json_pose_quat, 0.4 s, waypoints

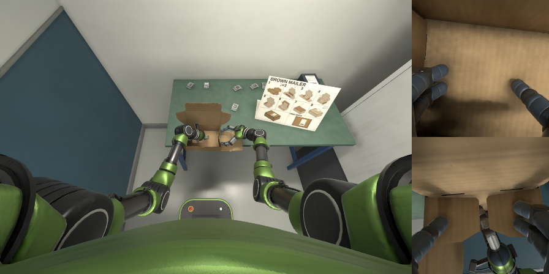R 557 -115 45, -2 85 -53, -100 -2 0, 78, tips 0 -48 146, 12 47 147, -12 48 147. L 557 52 21, 31 3 -95, 1 -100 -3, 74, tips 0 45 145, 12 -45 147, -12 -47 146. Base. Head 0 62. Camera 94 -1 913, 47 0 -88, 0 -100 0
{"right": {"position": [0.557, -0.115, 0.045], "rotation": [0.339, -0.623, 0.614, 0.346], "gripper": 0.078, "thumb": [0.000, -0.048, 0.146], "index": [0.012, 0.047, 0.147], "middle": [-0.012, 0.048, 0.147]}, "left": {"position": [0.557, 0.052, 0.021], "rotation": [0.016, -0.987, 0.000, -0.158], "gripper": 0.074, "thumb": [0.000, 0.045, 0.145], "index": [0.012, -0.045, 0.147], "middle": [-0.012, -0.047, 0.146]}, "base": [0.000, 0.000, 0.000], "head": [0.001, 1.082]}

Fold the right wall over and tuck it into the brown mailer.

{"right": {"position": [0.557, -0.080, 0.044], "rotation": [0.339, -0.622, 0.615, 0.347], "gripper": 0.079, "thumb": [0.000, -0.049, 0.145]}, "left": {"position": [0.557, 0.053, 0.011], "rotation": [0.018, -0.987, 0.000, -0.157], "gripper": 0.076, "thumb": [0.000, 0.048, 0.146], "index": [0.012, -0.046, 0.147], "middle": [-0.012, -0.045, 0.148]}}
